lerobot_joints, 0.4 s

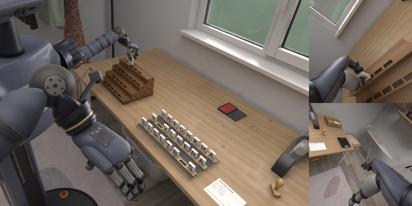R joints 102 50 -68 112 76 -98 58, 513 -203 1225, 0 0 -100, 100 0 0, 96, tips 15 -12 123, 21 106 124, 4 106 125, -13 107 122, -28 104 102. L joints -47 42 86 79 48 -68 -10, 59 841 957, -14 12 -98, -54 -84 -2, 7, tips 15 -35 124, 23 -58 125, 6 -58 125, -10 -43 56, -22 -41 51. Torso joints 720. Base. Camera 680 -490 1646, -26 78 -58, 93 36 8
{"right_j1.pos": 102.0, "right_j2.pos": 50.5, "right_j3.pos": -67.5, "right_j4.pos": 112.2, "right_j5.pos": 76.5, "right_j6.pos": -98.2, "right_j7.pos": 57.8, "right_grip.pos": 100, "right_thumb_x.pos": 14.9, "right_thumb_y.pos": -12.0, "right_thumb_z.pos": 123.1, "right_index_x.pos": 21.1, "right_index_y.pos": 105.6, "right_index_z.pos": 124.2, "right_middle_x.pos": 3.9, "right_middle_y.pos": 106.3, "right_middle_z.pos": 125.3, "right_ring_x.pos": -12.6, "right_ring_y.pos": 106.7, "right_ring_z.pos": 121.6, "right_little_x.pos": -28.2, "right_little_y.pos": 104.4, "right_little_z.pos": 102.2, "left_j1.pos": -46.6, "left_j2.pos": 42.0, "left_j3.pos": 86.5, "left_j4.pos": 78.7, "left_j5.pos": 48.0, "left_j6.pos": -68.4, "left_j7.pos": -10.2, "left_grip.pos": 8, "left_thumb_x.pos": 14.6, "left_thumb_y.pos": -35.3, "left_thumb_z.pos": 124.1, "left_index_x.pos": 23.3, "left_index_y.pos": -57.5, "left_index_z.pos": 125.4, "left_middle_x.pos": 6.2, "left_middle_y.pos": -57.6, "left_middle_z.pos": 125.3, "left_ring_x.pos": -9.9, "left_ring_y.pos": -43.0, "left_ring_z.pos": 55.7, "left_little_x.pos": -21.7, "left_little_y.pos": -41.4, "left_little_z.pos": 51.1, "t1.pos": 720.0, "forward.pos": 0.0, "left.pos": 0.0, "turn_left.pos": 0.0}

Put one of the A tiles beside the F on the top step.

{"right_j1.pos": 102.0, "right_j2.pos": 50.5, "right_j3.pos": -67.5, "right_j4.pos": 112.3, "right_j5.pos": 76.5, "right_j6.pos": -98.3, "right_j7.pos": 57.8, "right_grip.pos": 100, "right_thumb_x.pos": 14.9, "right_thumb_y.pos": -12.0, "right_thumb_z.pos": 123.1, "right_index_x.pos": 21.1, "right_index_y.pos": 105.6, "right_index_z.pos": 124.3, "right_middle_x.pos": 3.9, "right_middle_y.pos": 106.3, "right_middle_z.pos": 125.3, "right_ring_x.pos": -12.6, "right_ring_y.pos": 106.7, "right_ring_z.pos": 121.6, "right_little_x.pos": -28.2, "right_little_y.pos": 104.3, "right_little_z.pos": 102.2, "left_j1.pos": -46.3, "left_j2.pos": 41.7, "left_j3.pos": 86.0, "left_j4.pos": 78.5, "left_j5.pos": 47.7, "left_j6.pos": -67.7, "left_j7.pos": -10.3, "left_grip.pos": 0, "left_thumb_x.pos": 15.1, "left_thumb_y.pos": -48.6, "left_thumb_z.pos": 119.9, "left_index_x.pos": 22.1, "left_index_y.pos": -50.7, "left_index_z.pos": 123.1, "left_middle_x.pos": 5.4, "left_middle_y.pos": -51.1, "left_middle_z.pos": 122.6, "left_ring_x.pos": -10.0, "left_ring_y.pos": -43.2, "left_ring_z.pos": 55.3, "left_little_x.pos": -21.0, "left_little_y.pos": -40.6, "left_little_z.pos": 51.9, "t1.pos": 720.0, "forward.pos": -0.1, "left.pos": 0.0, "turn_left.pos": 0.0}
